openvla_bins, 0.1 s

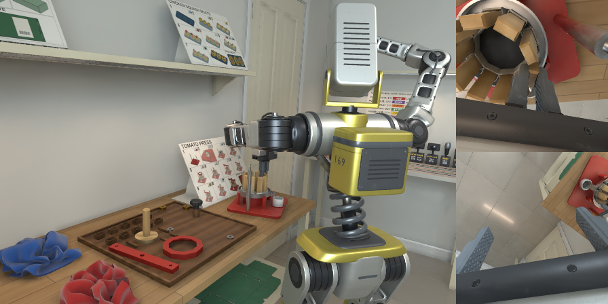R 502 -238 1317, -4 98 20, -97 1 -26, 110. L 161 101 1482, -4 98 20, 81 -8 58, 11. Base. Camera 522, 4 -98 -20

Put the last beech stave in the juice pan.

128 128 128 128 128 128 255 128 128 128 128 128 128 48 128 128 128
